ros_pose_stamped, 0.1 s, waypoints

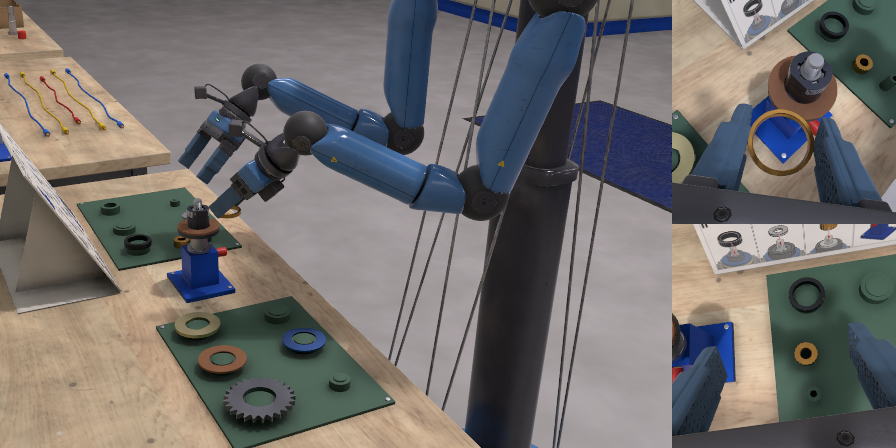R 486 -353 179, 66 1 -75, 1 -100 0, 94. L 514 -120 191, 43 -56 -71, -80 -60 -1, 49. Base. Camera 1062 1208 782, -46 -79 -40, -87 49 3
right_pose: {position: {x: 0.4857, y: -0.3527, z: 0.1787}, orientation: {x: -0.936, y: -0.005, z: -0.353, w: 0.004}}
right_gripper: {position: 0.0940}
left_pose: {position: {x: 0.5143, y: -0.1197, z: 0.1914}, orientation: {x: 0.827, y: -0.414, z: 0.341, w: 0.167}}
left_gripper: {position: 0.0487}
base: {forward: 0.0000, left: 0.0000, turn_left: 0.000}

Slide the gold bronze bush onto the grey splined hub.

right_pose: {position: {x: 0.4808, y: -0.3811, z: 0.1805}, orientation: {x: -0.939, y: 0.022, z: -0.344, w: -0.008}}
left_pose: {position: {x: 0.5419, y: -0.1914, z: 0.2064}, orientation: {x: 0.812, y: -0.440, z: 0.338, w: 0.180}}
left_gripper: {position: 0.0388}
base: {forward: -0.0002, left: -0.0004, turn_left: 0.000}
